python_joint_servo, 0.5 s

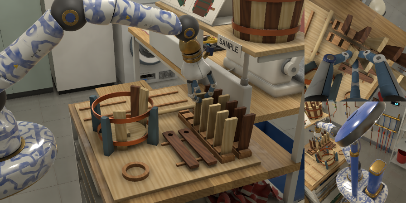R joints 13 44 6 65 6 56 80, 702 -68 1045, 29 11 -95, 0 -99 -11, 17, tips 0 -17 147, 14 8 147, -14 8 147. Torso joints 573. Base. Camera 171 -1031 1565, 31 84 -44, 93 -36 -2
arm.servo_j([0.226, 0.760, 0.108, 1.137, 0.097, 0.972, 1.389])
arm.gripper.move(0.017)
arm.move_thumb(0.000, -0.017, 0.147)
arm.move_index(0.014, 0.008, 0.147)
arm.move_middle(-0.014, 0.008, 0.147)
torso.move(0.573)
base.move(0.000, 0.000, 0.000)

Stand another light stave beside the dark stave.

arm.gripper.move(0.000)
arm.move_thumb(0.000, -0.017, 0.146)
arm.move_index(0.005, 0.003, 0.145)
arm.move_middle(-0.006, 0.003, 0.145)
